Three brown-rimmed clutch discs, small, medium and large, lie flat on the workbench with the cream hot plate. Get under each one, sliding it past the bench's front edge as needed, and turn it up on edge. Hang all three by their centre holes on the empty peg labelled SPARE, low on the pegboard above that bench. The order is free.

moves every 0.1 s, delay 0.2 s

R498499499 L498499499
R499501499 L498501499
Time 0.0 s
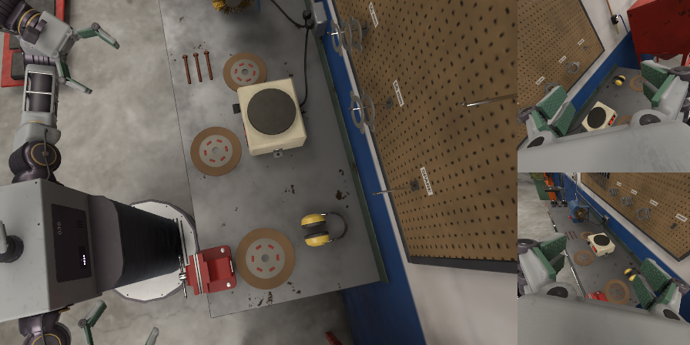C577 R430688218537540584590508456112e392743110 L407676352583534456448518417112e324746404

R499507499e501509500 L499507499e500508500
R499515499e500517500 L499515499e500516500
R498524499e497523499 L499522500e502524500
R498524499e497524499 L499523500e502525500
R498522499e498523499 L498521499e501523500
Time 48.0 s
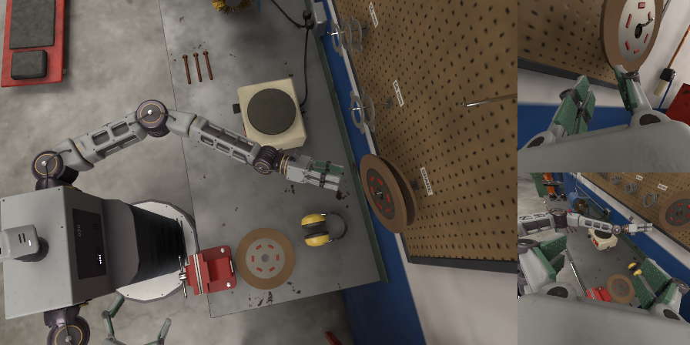C577 R430714218537540584590508456112e392768109 L554759305592478467461440430044e407770360

L471523466513511508500
L470522466513511508500
L471524467513511508500
L471523467513511508500
L471524467513511508500
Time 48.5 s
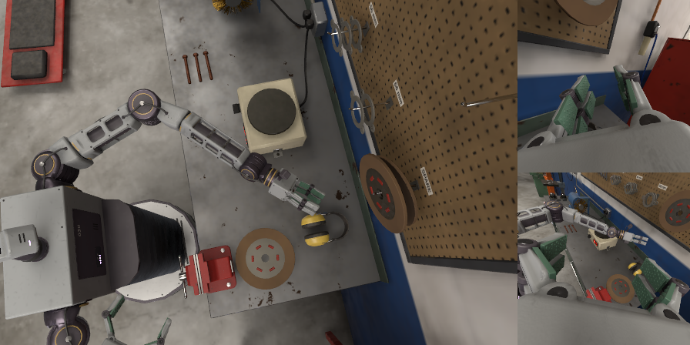C577 R430714218537540584590508456112e392768109 L540773287585502447455451425044e403761366

L471524467513511508500
L472525468513510508500
L472525470513510508500
L473526470513511508500
L475528472513511508500
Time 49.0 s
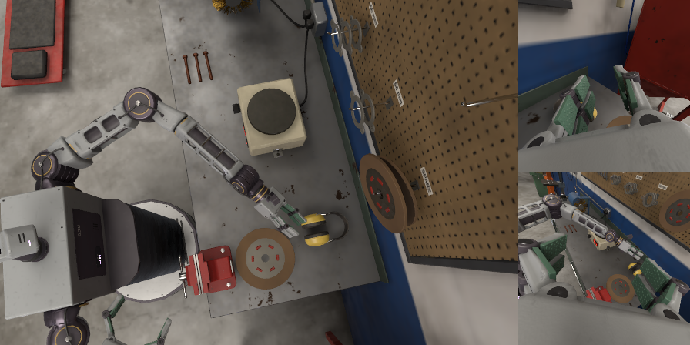C577 R430714218537540584590508456112e392768109 L525788269571528435446462425044e403754364

L475531473512510508500
L476532476512510508500
L477533477513511508500
L479535478513511508500
L480538479512510508500
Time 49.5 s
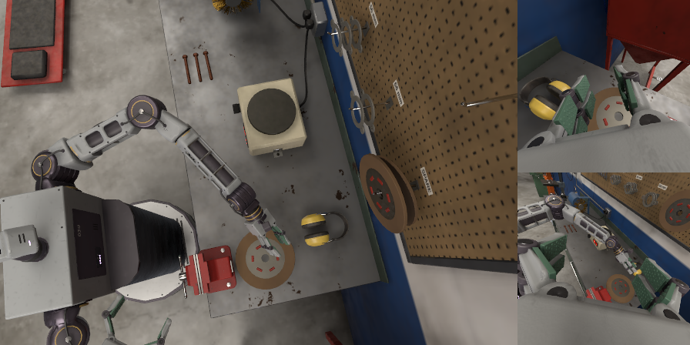C577 R430714218537540584590508456112e392768109 L512805253552553433437471428044e407753357

L481538480512510508500
L482536482512510508500
L484530485511508506500
L487522489508506504500
L492511495504503502500
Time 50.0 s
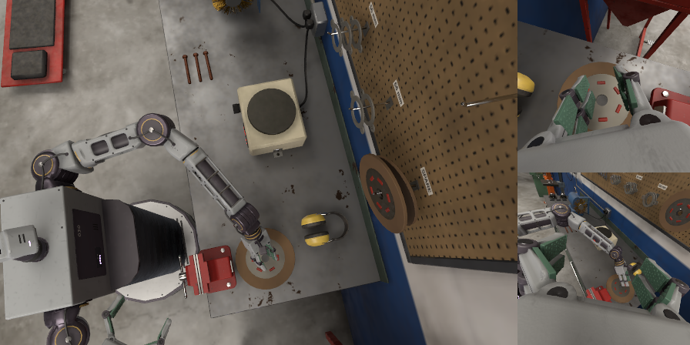C577 R430714218537540584590508456112e392768109 L502826242529574440427477436044e414759344

hold
hold
hold
hold
hold
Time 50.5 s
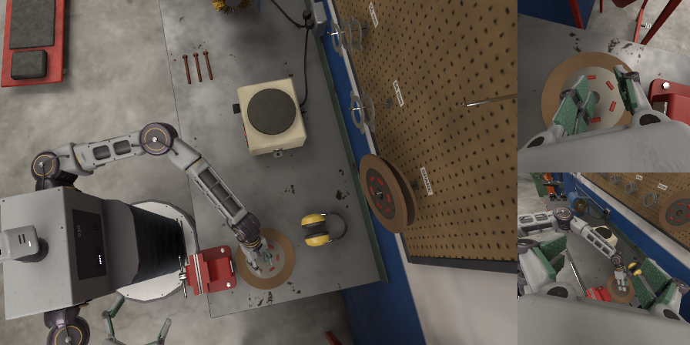C577 R430714218537540584590508456112e392768110 L499833239523580444424479438044e416760339

L500499500
L501500499
hold
L499498501500500500500
L499498501
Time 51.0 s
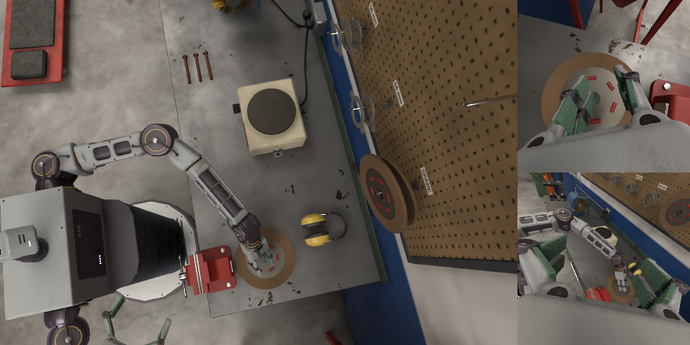C577 R430714218537540584590508456112e392768110 L499833238523580444424478438044e416761338

hold
L499501501
L498510501
L498520500
L498525499
L498523500
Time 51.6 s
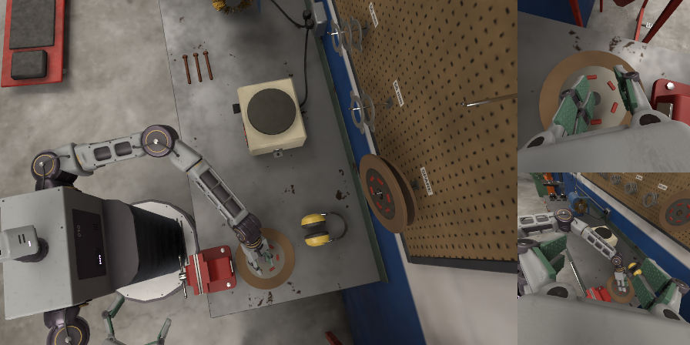C577 R430714218537540584590508456112e392768110 L500838238523580444424478438044e416764338

L498518501
L498511504
L498505514
L498503526
L497503535
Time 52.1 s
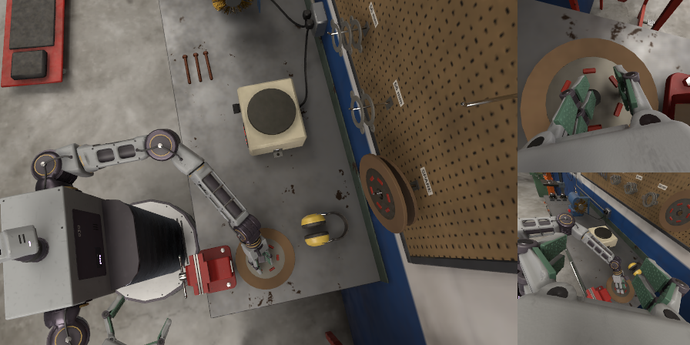C577 R430714218537540584590508456112e392768110 L500846239523579444424479438043e416769338

L495503540
L492503542
L488503541
L484502539
L481502537
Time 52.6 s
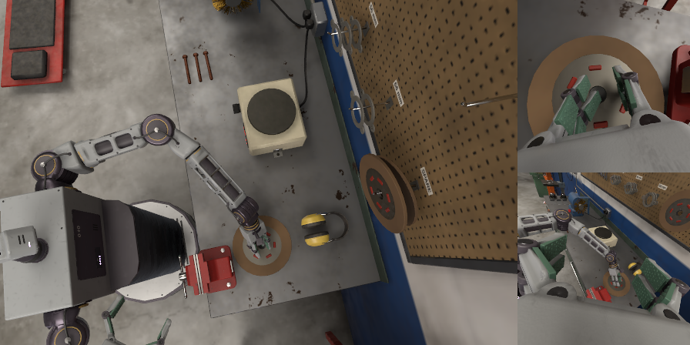C577 R430714218537540584590508456112e392768110 L497846255524579444424479439041e412769350

L477503535e485494526
L474504534
L471506532
L470504527
L467503522
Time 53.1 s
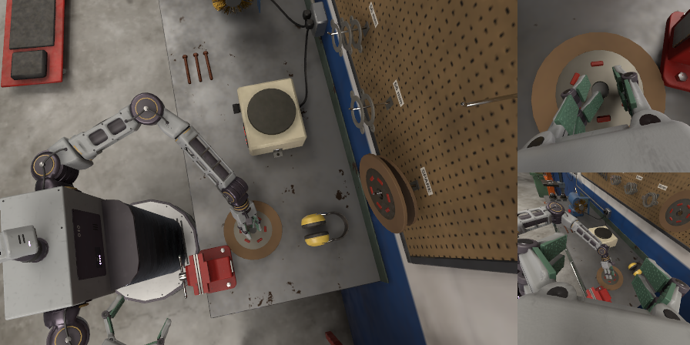C577 R430714218537540584590508456112e392768110 L487846273524579444424479438040e403765366

L466501518
L464502515
L463502513
L462502511
L461502509e482492514
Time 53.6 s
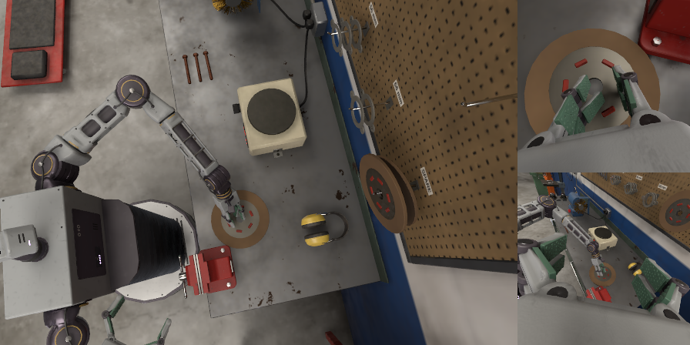C577 R430714218537540584590508456112e392768109 L471846283524579444424479438040e392761379

L460502508
L461501506
L460502506
L460503505e477509516
L460503505e476513515
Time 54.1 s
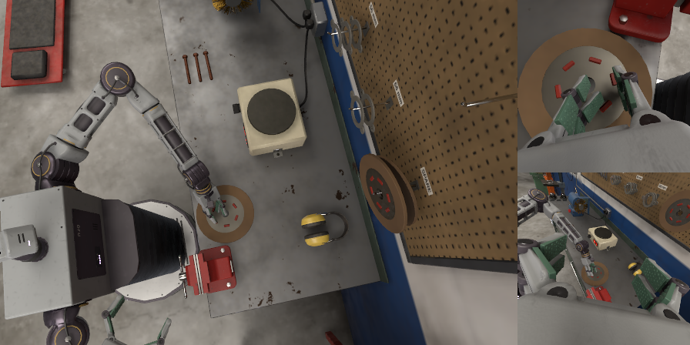C577 R430714218537540584590508456112e392768109 L451846287524579444424480438040e380756388

L461503505e475513515
L464504504e476516513
L469501503499500502500e478512511
L479492502496497503500e480504509
L489484501492494504500
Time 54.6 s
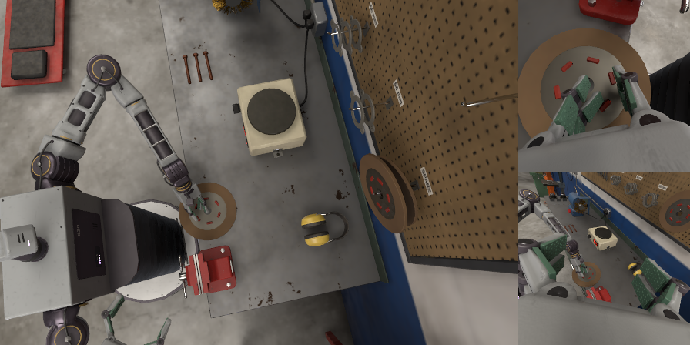C577 R430714218537540584590508456112e392768109 L432846290524579444424479438041e364762398

L494484502488492504500
L493490504486490504500
L493494505485489504500
L493497505485489504500
L494498505485489503500
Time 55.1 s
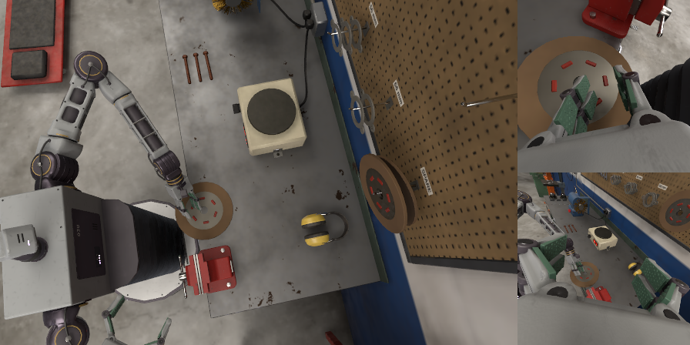C577 R430714218537540584590508456112e391768109 L428840291529568432437460433043e350766402

L494498504485489503500
L493498504485489504500
L493498505485489504500
L493498505487491503500
L494498504490492502500
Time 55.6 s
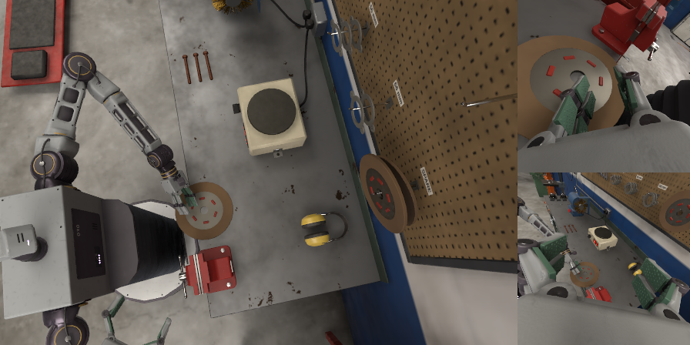C577 R430714218537540584590508456112e391768109 L425840294540550423455438436044e336772404

L495498504491493502500
L495498504492494502500
L495498503492495502500
L495498503493495502500
L496498503494495501500
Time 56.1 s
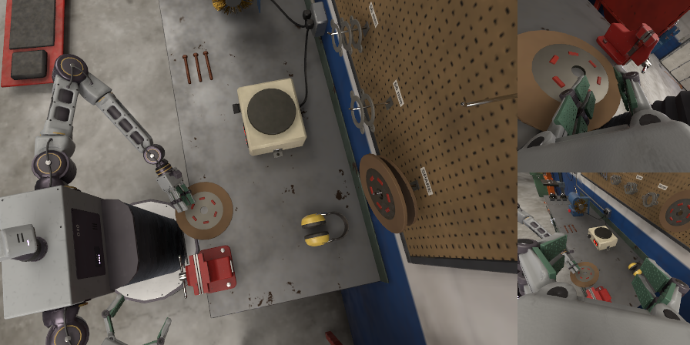C577 R430714218537541584590508456112e391768109 L422840297548538421466426443044e327775404

L495498503494495501500
L494498505493495501500
L494498505493495501500
L494498505493495502500
L494498506494495502500
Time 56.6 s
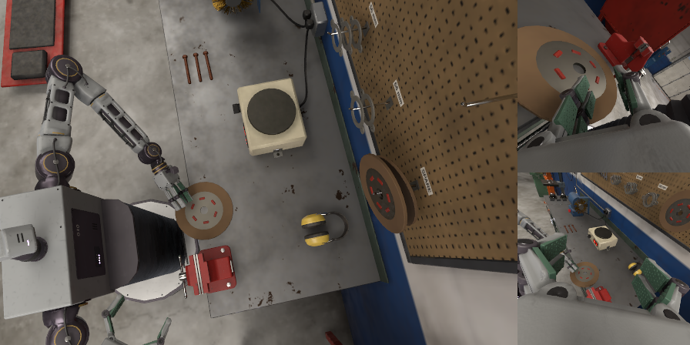C577 R430714218537540584590508456112e391768109 L420839299554530422473418449044e322775404

L492499508493495501500
L489498510491494502500
L487499513490492502500
L484498515488491503500
L481498517486490503500
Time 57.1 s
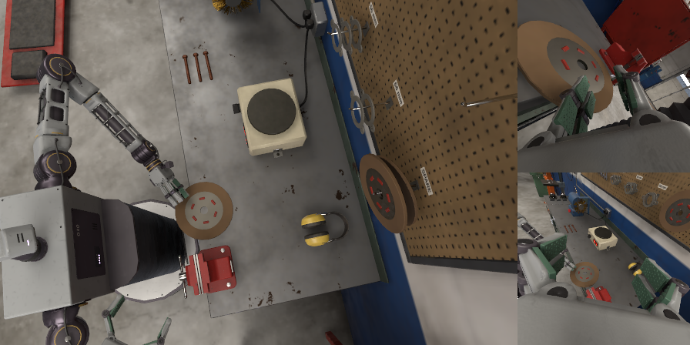C577 R430714218537541584590508456112e391768109 L415839304562521425482410460044e316772403

L480499519486489503500
L480500519485488504500
L482506517485489504500
L484513515485489503500
L492526508486490503500
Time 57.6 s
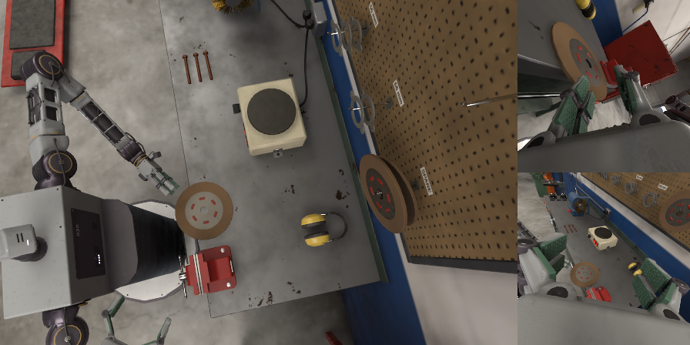C577 R430714218537540584590508456112e391768109 L405840314576507435495402483044e309766402

L501538501488492503500
L512531492493495502500
L522514485497497501500
L525502482e516523498
L522499483
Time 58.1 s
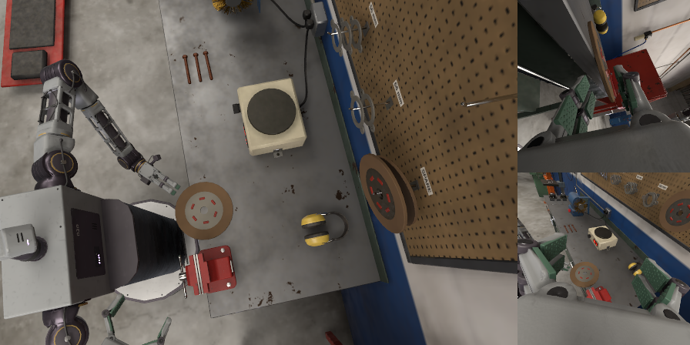C577 R430714219537541584590508456112e392768109 L408854313584499445500400501044e322782403

L513498489
L505497496
hold
hold
L501498492500495500486
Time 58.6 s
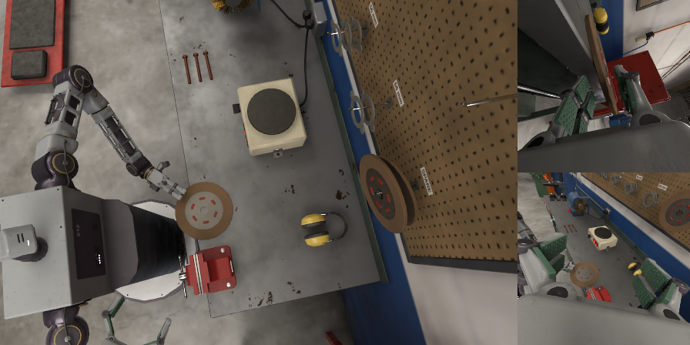C577 R430714218537540584590508456112e391768109 L415854308584500445500400500044e325787402

L504498482500489500500
L504498478500487500500
L503498480501488500500
L501498488501493500500
hold
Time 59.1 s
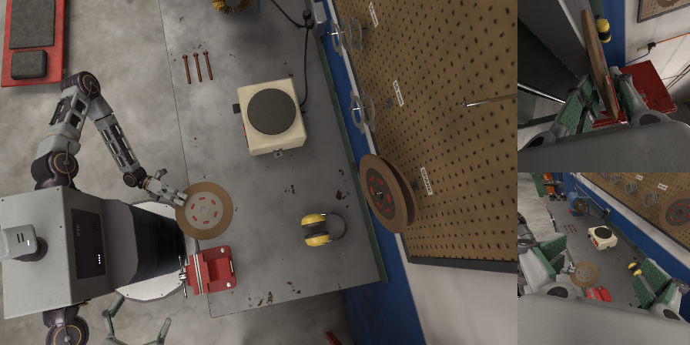C577 R430714218537541584590508456112e391768109 L417854300592500460500400500030e330798399

hold
hold
L499499500500500500470
hold
hold
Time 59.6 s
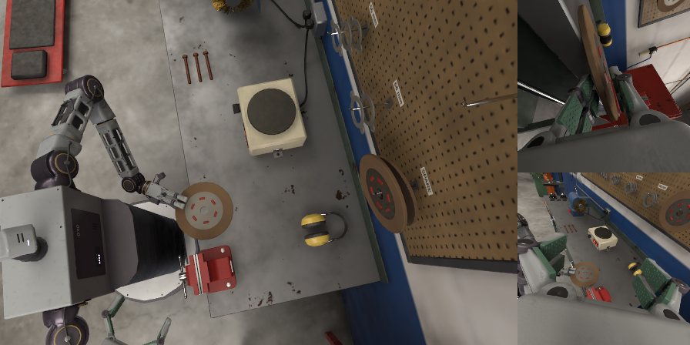C577 R430714218537541584590508456112e391768109 L417854299592500462500400500030e330799399

hold
hold
hold
L499493500500500499500
L499483500501499498500
L503470501503499495500
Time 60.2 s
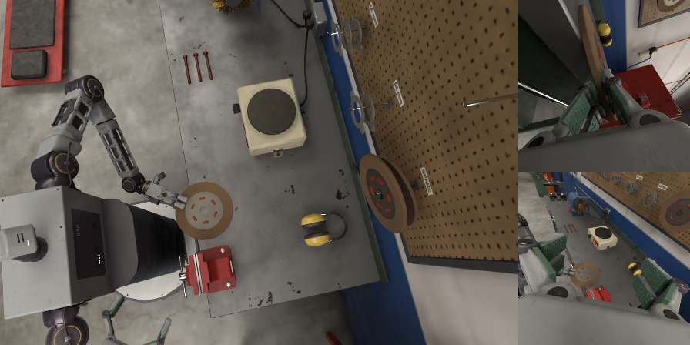C577 R430714218537541584590508456112e391768109 L417854299593500462500400500008e330799399

L510460502504499491500
L518452503503499487500
L522452504504498487500e508492502
L527455506504498487500
L533458507504499488500
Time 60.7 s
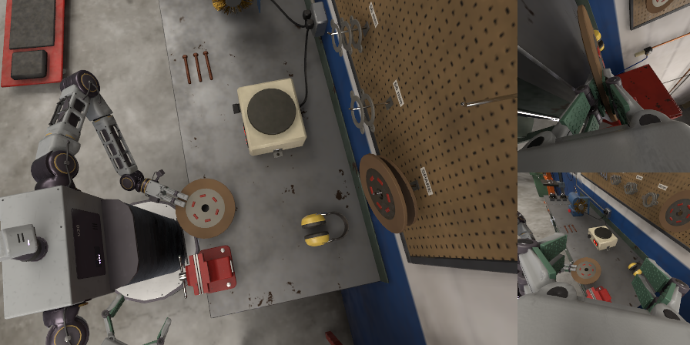C577 R430714218537540584590508456112e391768109 L421839300593497463494400493008e328793401

L537460507504499488500
L539462507504498488500
L541464507503498489500
L542464508503498490500
L541463508503499489500
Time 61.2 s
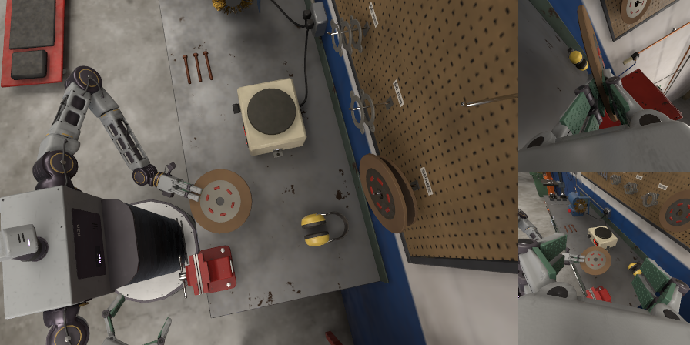C577 R430714218537541584590508456112e391768109 L440818304592486465478404483008e334790401

L541463508503499489500
L542464508503498489500
L542464507503498489500e529504494
L541463506503498489500e530503493
L541461504503498490500e531504491
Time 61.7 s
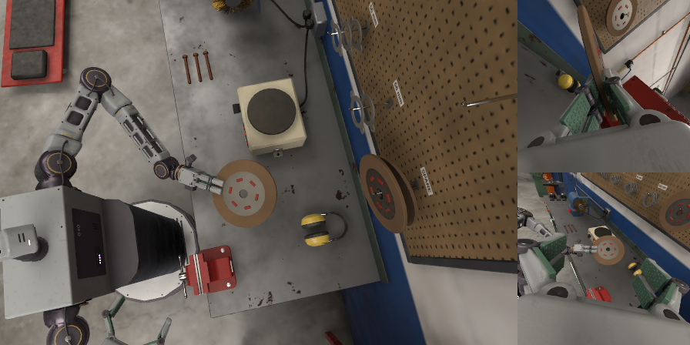C577 R430714218537541584590508456112e391768109 L463801308590476464466409475008e345791400

L540461503503498490500e532505489
L539461501503498489500e534503488
L539460499503498489500
L539460497503498490500
L538459496503498490500
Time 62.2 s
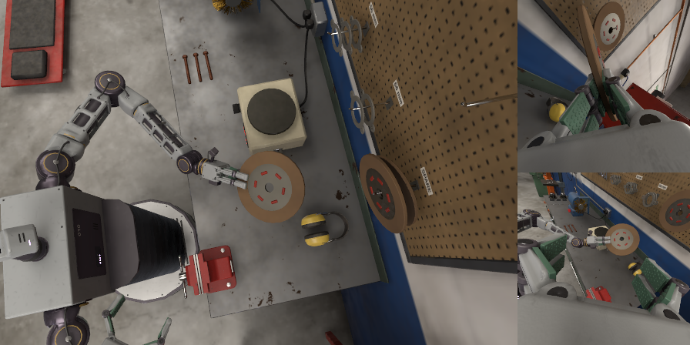C577 R430714218537541584590508456112e391768109 L486782309587467464455417466008e360791396

L537458494504498489500
L536457491504498489500
L534457489503498490500
L533457487502498490500
L532457485503498490500e537490471
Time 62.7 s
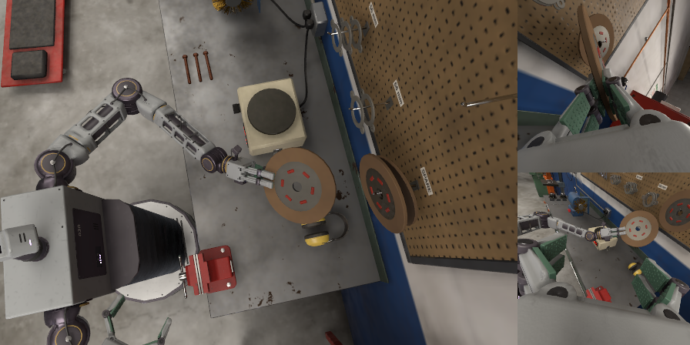C577 R430714218537541584590508456112e391768109 L509760305582458462444429457008e382788385

L532457484503498490500e536486469
L531456484503498490500e536484466
L530458483503498491500e534483464
L530458483502498491500e531479462
L527461486502499491500e528477462
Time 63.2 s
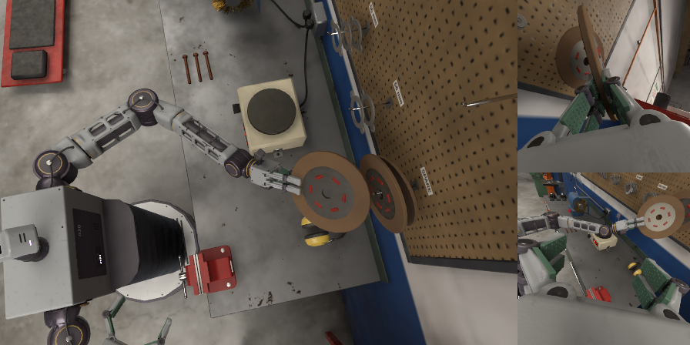C577 R430714218537541584590508456112e391768109 L526741297577450460436441451008e396782373

L520468489501499492500e522477467
L512479494500498495500
L504488499499499497500
hold
hold
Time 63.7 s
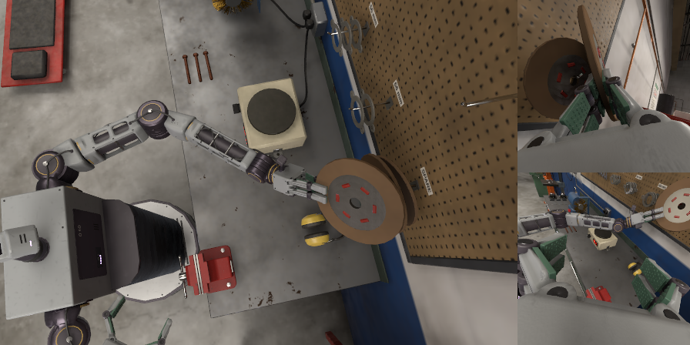C577 R430714218537541584590509456112e391768109 L540725289572445458432450447008e408770358

L497495501498500497500
L497495500498500496500
hold
hold
L507501505
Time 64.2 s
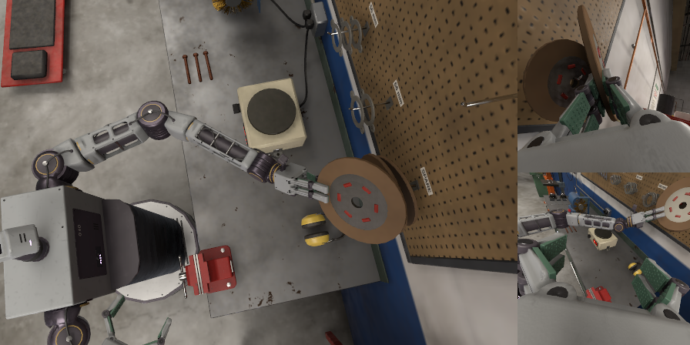C577 R430714218537541584590508456112e391768109 L540724290572444458431451447008e408770358

L516505510498499497500
L521507512
L520507510498499499500
L516507509
L512504507499498500500
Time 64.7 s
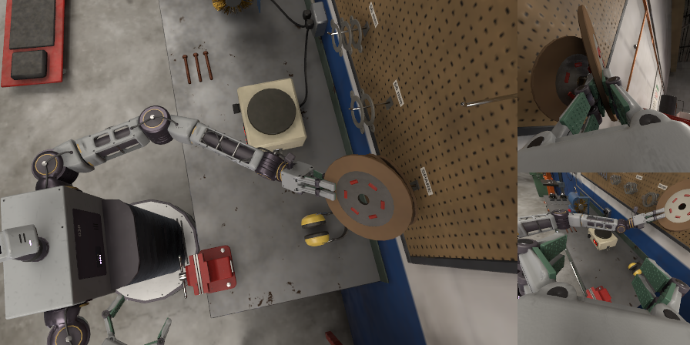C577 R430714218537541584590508456112e391768109 L547727292571443459430452447008e411768352

L509503505499498500500
L509503503
L510502503498498500500
L510499503498498501500
L510497503498498501500
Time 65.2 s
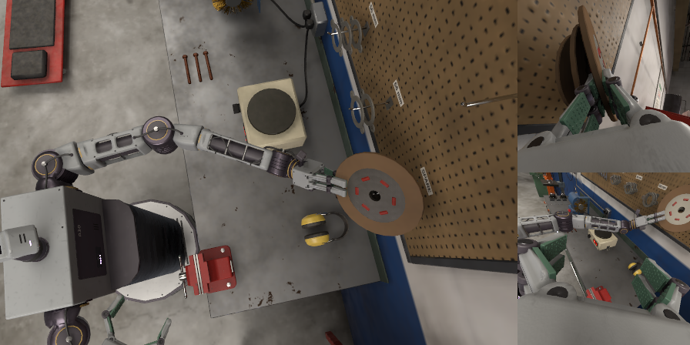C577 R430714218537541584590508456112e391768109 L556732295572444460431451446008e416767340

L510497504
L508496502498497502500
hold
hold
L505495500
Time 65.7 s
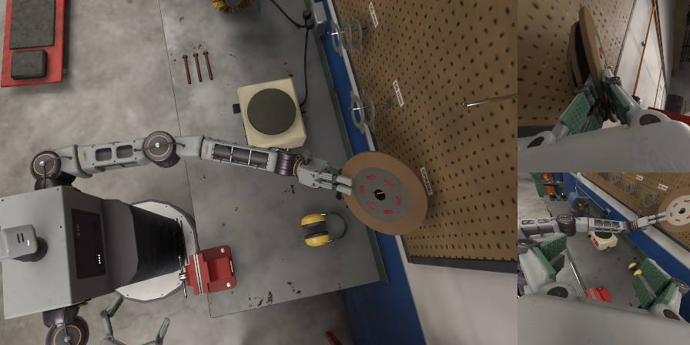C577 R429714218537540584590508456112e391768109 L559733297572443460431451447008e417767331

hold
L505495499
L504496499
L502500499
L500504499
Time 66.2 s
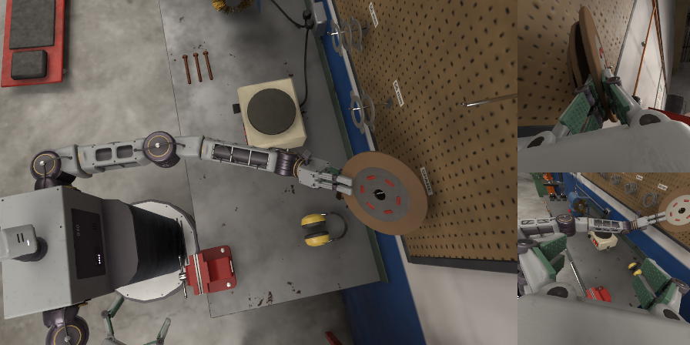C577 R430714218537540584590508456112e391768109 L559733297572443460431451447008e418767331

L500505500
hold
L498499503499499502500
R497498502
hold
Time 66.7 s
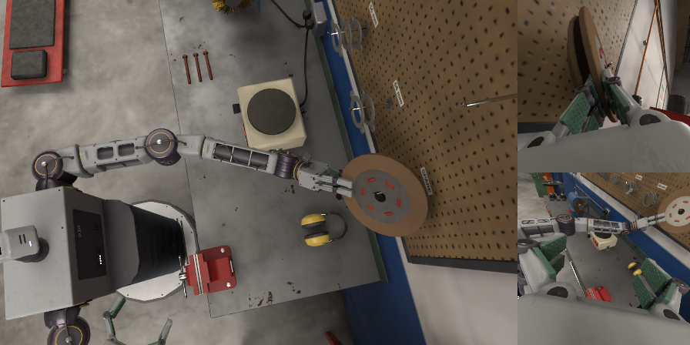C577 R431714218537540584589509456112e391768109 L559735295572443461432450446008e417768334

L499498503
L499499504500499502532
R498499501
hold
hold
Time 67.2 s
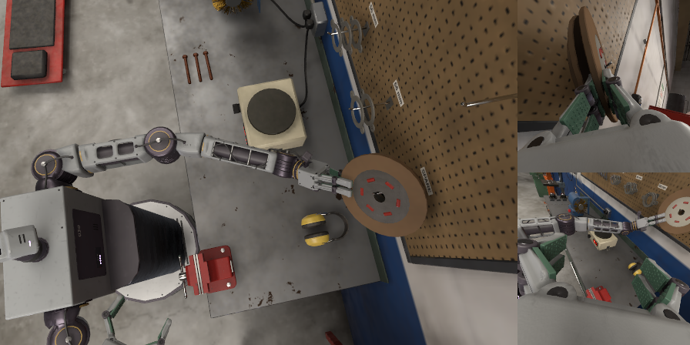C577 R430714218537540584590508456112e391768109 L559734296573445460433450446014e417767336

hold
hold
L497500501499499501500
L500504506499497503500
L504509512499495505500
